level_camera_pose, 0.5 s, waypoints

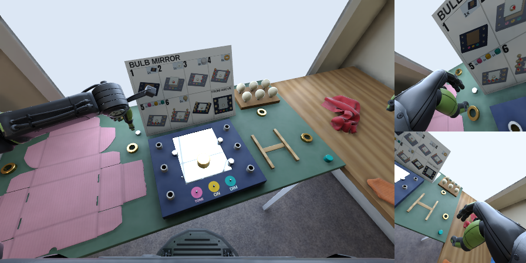R 481 273 264, -1 100 -1, -20 0 98, 45, tips 15 17 124, 24 77 125, 7 77 125, -10 40 66, -22 39 60. L -248 463 405, 0 100 -1, 49 -1 -87, 31, tips 16 -24 124, 23 -70 125, 6 -70 125, -10 -41 66, -21 -39 59. Base. Head 0 52. Camera 578, 0 78 62, 100 0 0
R620568316499600499480500598045t500500500i500500500m500500500r500500500l500500500 L438616351500600499549499413031t500500500i500500500m500500500r500500500l500500500 B500500500 E500500

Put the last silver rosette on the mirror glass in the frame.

R620568316499600499480501598045 L436631360500600500553500415031t501500500i500499500m500499500r500500499
